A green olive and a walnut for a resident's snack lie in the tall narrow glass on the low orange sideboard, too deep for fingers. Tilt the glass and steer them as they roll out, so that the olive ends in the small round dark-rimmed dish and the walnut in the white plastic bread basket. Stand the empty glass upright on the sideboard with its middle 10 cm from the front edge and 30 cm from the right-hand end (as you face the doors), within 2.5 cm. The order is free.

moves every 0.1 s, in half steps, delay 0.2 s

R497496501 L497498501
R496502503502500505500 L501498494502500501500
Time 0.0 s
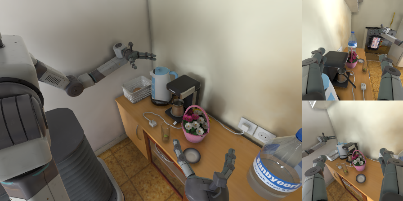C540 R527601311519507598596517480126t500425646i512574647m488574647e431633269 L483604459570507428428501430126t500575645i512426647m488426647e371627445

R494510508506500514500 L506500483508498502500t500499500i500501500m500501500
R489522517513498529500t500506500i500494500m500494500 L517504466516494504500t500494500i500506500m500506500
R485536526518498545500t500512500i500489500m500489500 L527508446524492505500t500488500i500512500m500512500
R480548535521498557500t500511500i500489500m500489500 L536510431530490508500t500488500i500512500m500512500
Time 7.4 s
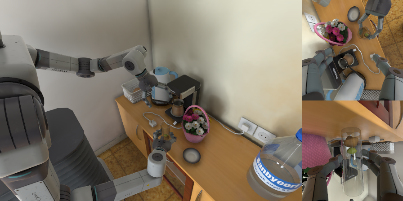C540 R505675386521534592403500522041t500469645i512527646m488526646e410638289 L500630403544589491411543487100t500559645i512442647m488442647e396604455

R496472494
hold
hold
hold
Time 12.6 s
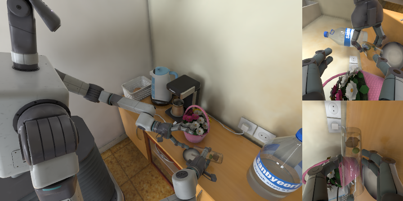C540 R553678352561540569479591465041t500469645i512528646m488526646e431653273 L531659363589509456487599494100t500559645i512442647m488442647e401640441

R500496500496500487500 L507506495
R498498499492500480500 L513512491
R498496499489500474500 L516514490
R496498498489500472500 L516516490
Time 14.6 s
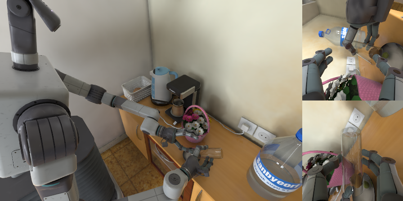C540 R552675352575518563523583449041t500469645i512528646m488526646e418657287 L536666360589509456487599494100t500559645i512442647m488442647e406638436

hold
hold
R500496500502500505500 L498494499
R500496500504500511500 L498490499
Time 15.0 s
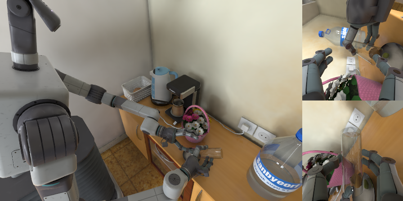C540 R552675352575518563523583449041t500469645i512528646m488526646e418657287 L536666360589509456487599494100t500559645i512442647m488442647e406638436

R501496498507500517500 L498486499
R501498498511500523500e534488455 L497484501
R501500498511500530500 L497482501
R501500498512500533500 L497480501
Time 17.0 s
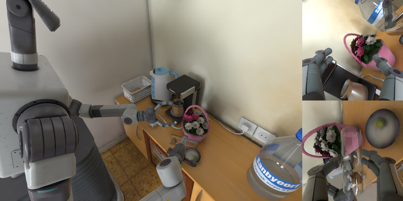C540 R522669367535546582469588464041t500469645i512528646m488526646e426648263 L512652405599487496509584446100t500559645i512442647m488442647e361659426

R419472544501482503500 L447488583472474493500e451506460
R423470551499480502500e502504505 L441492580477474493500e450504452
R434470560498480499500 L433498569485474490500e449502454
R442470574496478496500 L423504564490472488500
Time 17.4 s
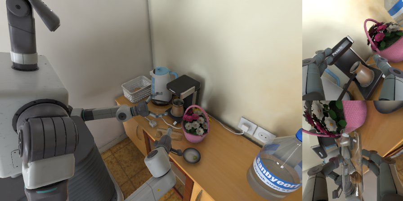C540 R506663376523546586472587460041t500469645i512528646m488526646e424647262 L501650422597484516523571434100t500559645i512442647m488442647e350661418

R453472588492476494500 L416512556495472488500
R465470596491476491500 L414512551499472488500
R469472601492474489500e579530574 L410516549501470489500
R467472600492474489500e574526584 L410514549502470487500
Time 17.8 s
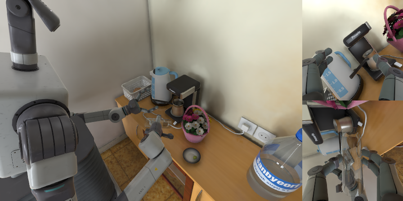C540 R495658395511550586483586452041t500469645i512528646m488526646e436652270 L484653435591478536541566437100t500559645i512442647m488442647e337659409

R464470603490476488500e574522593 L409514548502472487500
R464472603490476488500e571514599 L410516549502472487500
R465472601491476491500e567508603 L412516550501472489500
R464470603492476489500e562500608 L410516549501470489500
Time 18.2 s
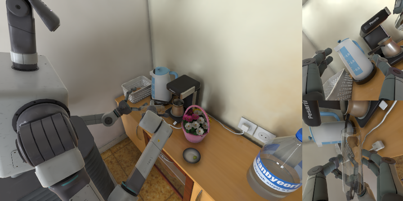C540 R488653416500555584499584445041t500469645i512528646m488526646e450656288 L465656446579470553558562448100t500559645i512442647m488442647e326656403

R464472603492476489500e556492611 L410516549501470489500
R463472604490474488500e550484615 L409516551502470487500
R461472604490474488500e542476616 L409514551502472487500
R460472601492476489500e536470615 L411516547502472487500
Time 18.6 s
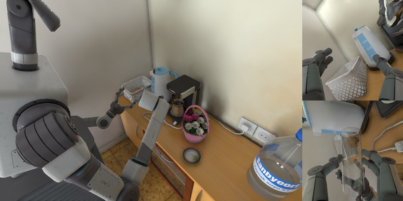C540 R481649438489561579516579441041t500469645i512528646m488526646e462655311 L446660457564464568572558462100t500559645i512442647m488442647e320653397

R460474601492476489500e529464611 L419514544501474489500
R460474601492476489500e525456611 L431512539500476491500
R459472603492476489500e517446612 L447508529499482493500
R457474602492476489500e511438611 L464504518500488496500
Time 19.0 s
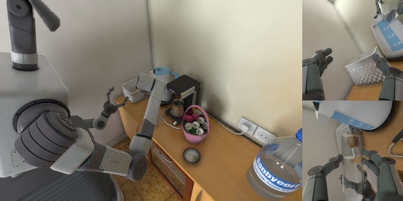C540 R472644459481567572532573440041t500469645i512528646m488526646e468648335 L429663467548459578582552476100t500559645i512442647m488442647e318651393

R458474600492476489500e503430609 L483498507
R457476597492476489500e509420601 L495498502501498498500
R462482597495478488500e514412592
R472496591498484486500e513412576
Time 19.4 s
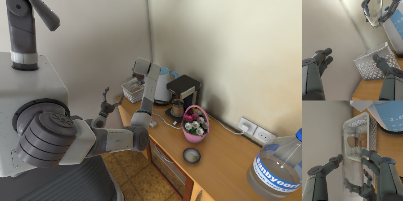C540 R463640481474573563548566443041t500469645i512528646m488526646e470633357 L424664469543459580584551481100t500559645i512442647m488442647e317651392

R489518580505492485500e500436554
R501540568514498482500e494460533
R515564559522504480500e488490514
R523570552527510478500e489506504
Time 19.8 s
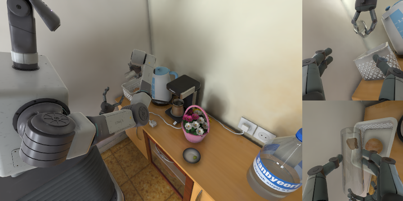C540 R460644499478575562560561448041t500469645i512528646m488526646e471619370 L424664470543458580584550481100t500559645i512442647m488442647e318651392

R524564541530510477500e493512496
R520546528528508476500
R514522512528504476500
R511508501527502478500
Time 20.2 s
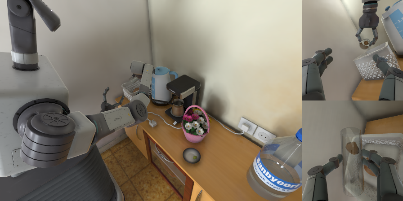C540 R464657509493565576568559456041t500469645i512527646m488526646e469620370 L424664470543458580584550481100t500559645i512442647m488442647e318651392

R509498496527502478500
R505496494525500477500
R502494492522500478500
R501494494521500481500
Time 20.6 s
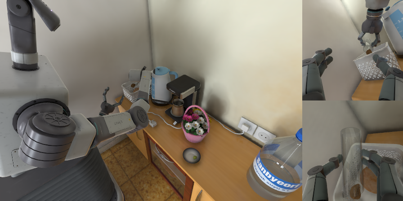C540 R467658510503550587577554466041t500469645i512527646m488526646e470626364 L424664469543458580584550481100t500559645i512442647m488442647e318651392

R498496495515500488500
R500496496511500492500
hold
hold
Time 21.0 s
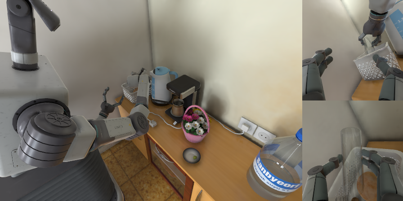C540 R467658509508539592582549472041t500469645i512527646m488526646e470630361 L424664470543458580584550481100t500559645i512442647m488442647e318651392

hold
hold
hold
R500494496 L502496496
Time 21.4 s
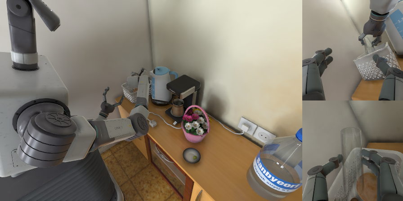C540 R467658509508538592583549472041t500469645i512527646m488526646e470630361 L424664470543458580584550481100t500559645i512442647m488442647e318651392

hold
hold
hold
R495486488496500503500
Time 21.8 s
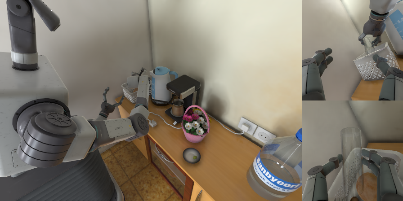C540 R467658509508538592583549472041t500469645i512527646m488526646e470630361 L425664469543458580584550481100t500559645i512442647m488442647e318651392

R486474479493498505500
R474454467487496512500
R464440455480496517500
R457426443475494523500
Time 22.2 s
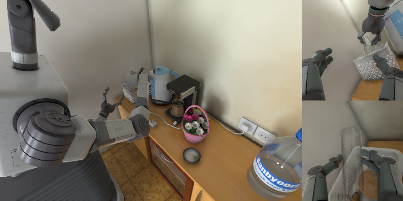C540 R464654505505543590581551471041t500469645i512527646m488526646e472631359 L425664469543458580584550481100t500559645i512442647m488442647e318651392

R452420435472492524500
R457426434474494525500
R464432430475496528500
R485452423478502529500
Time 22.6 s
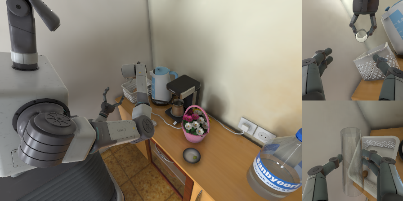C540 R455639493493559581573558464041t500469645i512527646m488526646e477629356 L424664469543458580584550481100t500559645i512442647m488442647e318651392

R510476418486508529500
R538500412492516529500e515538431
R554514406495520531500e509548415
R561522405497522532500
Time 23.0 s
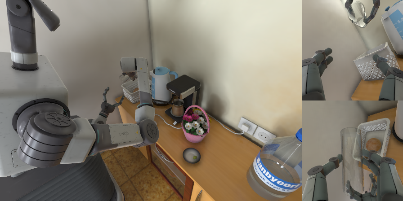C540 R456634476484565574558567453041t500469645i512527646m488526646e481632347 L424664469543458580584550481100t500559645i512442647m488442647e318651392

R563524402497524532500
R560524403498524530500
R557524405498524530500
R557526405498524530500e485528401
